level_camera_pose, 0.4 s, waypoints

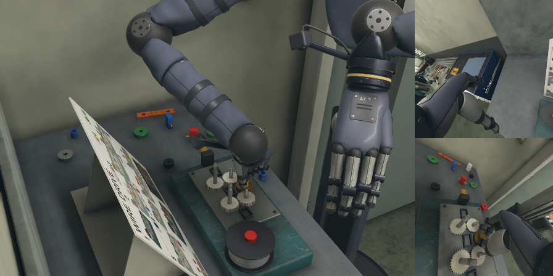R 86 785 834, 0 100 0, 21 0 98, 5, tips 14 37 123, 25 56 124, 3 58 124, -10 43 56, -22 41 51. L 194 501 538, 0 100 0, 26 0 97, 96, tips 15 12 123, 21 -106 124, 4 -106 125, -13 -107 122, -28 -104 102. Camera 1739, 0 62 78, 100 0 0
R521696458500600500521500598005t500500500i500500500m500500500r500500500l500500500 L548625385500600500526500597096t500500500i500500500m500500500r500500500l500500500

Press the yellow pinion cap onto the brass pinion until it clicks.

R522698459500600500521500598000t506536479i495483492m501481490l501500501
